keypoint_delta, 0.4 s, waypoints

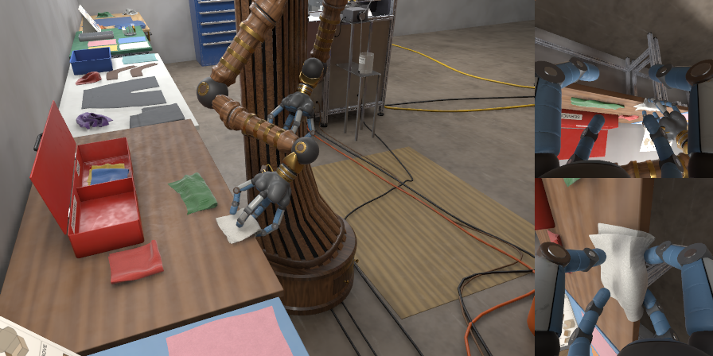R -91 731 985, -66 72 -23, 71 49 -50, 76, tips 0 -47 179, 50 2 179, 1 48 178, -45 0 178. L 51 640 1378, -38 81 -45, 91 42 -2, 99, tips 0 60 179, 59 0 179, 0 -59 179, -60 0 179. Base. Camera 1599, -2 51 86, 100 3 0

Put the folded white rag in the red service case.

R502496500505503494490494504t500505498i491499498m499492499r506500499 L500501500504500498496496500t500500500i500500500m500500500r499500500 B500500500
